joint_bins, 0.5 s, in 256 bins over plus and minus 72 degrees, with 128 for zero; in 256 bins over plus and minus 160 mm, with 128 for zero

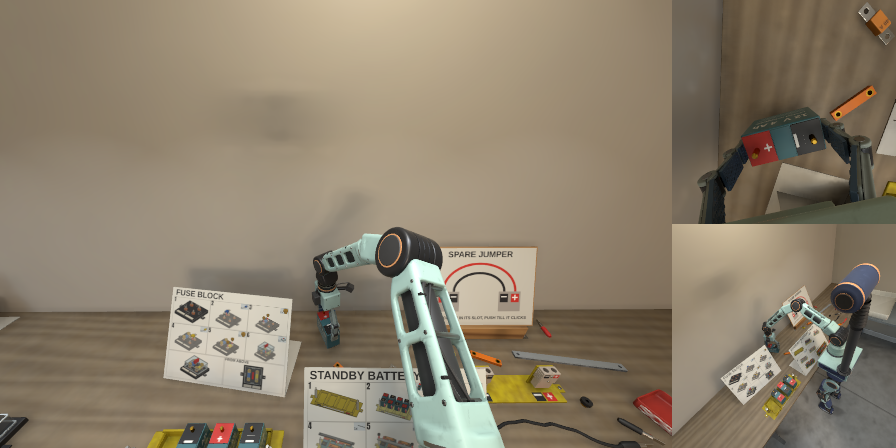R joints 2 60 31 78 -34 52 -77, 602 166 87, 0 0 -100, -91 -41 0, 109. Torso joints 450. Base. Camera 13 135 797, 90 0 -44, 0 -100 0

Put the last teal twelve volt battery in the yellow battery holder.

134 102 135 142 139 139 131 180 128 128 128 128
